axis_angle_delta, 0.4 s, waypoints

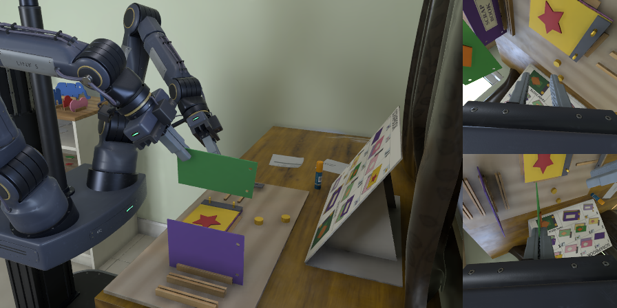R 497 -178 240, 47 41 -78, -12 91 40, 1. L 489 15 149, 61 -43 -67, -8 81 -58, 32. Base. Camera 838 -817 510, -33 88 -35, 93 36 1

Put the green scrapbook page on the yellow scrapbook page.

right position: -0.2 0.9 -0.4; rotation: 0.86 0.36 0.37 15.9; gripper: 0.0
left position: -2.4 -1.7 2.3; rotation: -0.95 -0.30 -0.03 15.9
base: 0.0 0.0 0.0
